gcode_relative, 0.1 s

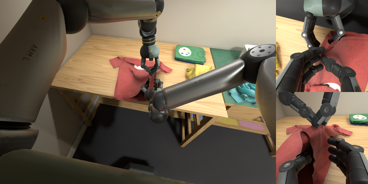R 586 16 96, 94 20 -28, 21 -98 0, 28, tips 0 -23 144, 23 21 146, 0 22 147, -23 23 146. L 612 26 166, -17 -17 -97, -13 98 -15, 0, tips 0 5 143, 23 -2 144, 0 -11 148, -23 -2 144. Base. Head 10 52. Camera 130 13 600, 60 11 -79, 17 -99 0

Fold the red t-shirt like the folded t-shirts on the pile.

T1 G91 G1 X-0.3 Y1.2 Z0.4 A0.0 B0.0 C0.0 S19.7
T1 M100 (index) 0.0 -1.3 0.0
T1 M100 (middle) 0.0 -1.3 0.0
T1 M100 (ring) 0.0 -1.1 0.0
